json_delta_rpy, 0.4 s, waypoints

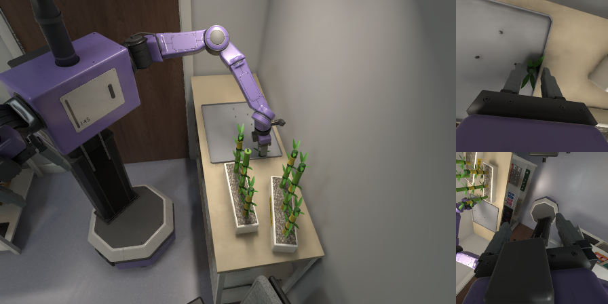R 401 -292 526, 14 26 -96, -17 -94 -28, 94. L 552 445 52, 9 11 -99, 73 -68 -1, 40. Base. Camera 856 -340 1014, -33 54 -77, 81 59 6

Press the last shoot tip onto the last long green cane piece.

{"right": {"position": {"x": 0.2, "y": -0.2, "z": -0.1}}, "left": {"position": {"x": 0.4, "y": -0.4, "z": -19.8}, "rotation": {"roll": 0.0, "pitch": -0.1, "yaw": 0.0}}, "base": {"forward": 0.3, "left": 0.0, "turn_left": 0.0}}
